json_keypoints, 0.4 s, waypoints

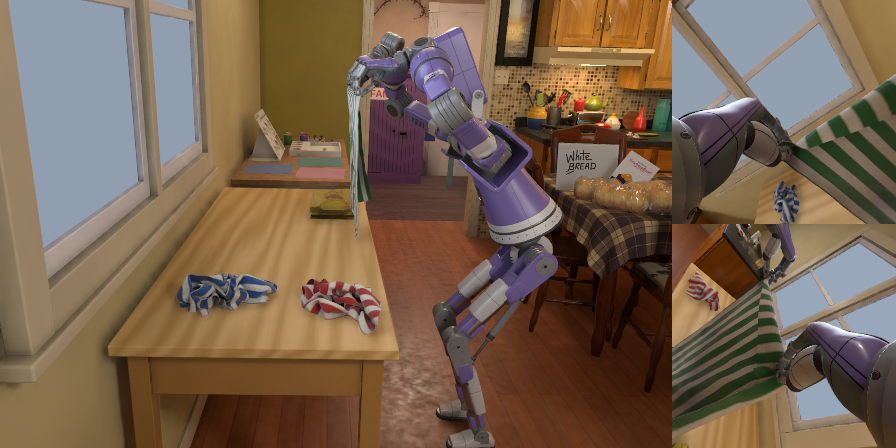R 477 -140 1323, 50 0 -86, 42 87 25, 0, tips 17 44 122, 21 57 125, 4 56 124, -12 52 122. L 476 141 1324, 47 1 -88, -88 -1 -47, 0, tips 15 -43 123, 21 -56 125, 4 -54 124, -12 -51 122. Base. Camera 569 1876 1450, -2 -95 -30, -100 1 2
{"right": {"points": [416.6, -141.0, 1426.8, 472.8, -149.2, 1320.6, 481.2, -131.8, 1325.6], "thumb": [16.6, 43.9, 121.8], "index": [21.3, 56.8, 124.6], "middle": [3.7, 55.9, 123.9], "ring": [-12.5, 52.4, 121.7]}, "left": {"points": [420.1, 140.3, 1429.8, 467.7, 140.9, 1319.2, 485.3, 141.0, 1328.6], "thumb": [15.3, -43.5, 122.5], "index": [21.1, -56.2, 125.1], "middle": [4.5, -54.1, 124.2], "ring": [-12.3, -51.1, 122.0]}, "base": [0.0, 0.0, 0.000]}

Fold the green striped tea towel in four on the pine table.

{"right": {"points": [420.0, -138.9, 1426.6, 475.3, -147.0, 1320.0, 483.6, -129.5, 1324.8], "thumb": [17.0, 52.2, 118.6], "index": [20.7, 48.6, 121.5], "middle": [3.9, 53.6, 122.7], "ring": [-12.5, 52.3, 121.6]}, "left": {"points": [423.4, 142.4, 1429.1, 470.1, 143.0, 1318.1, 487.8, 143.1, 1327.4], "thumb": [17.2, -54.3, 118.3], "index": [20.3, -46.5, 121.3], "middle": [4.6, -51.4, 122.9], "ring": [-12.3, -51.9, 122.0]}, "base": [1.7, 1.5, 0.000]}
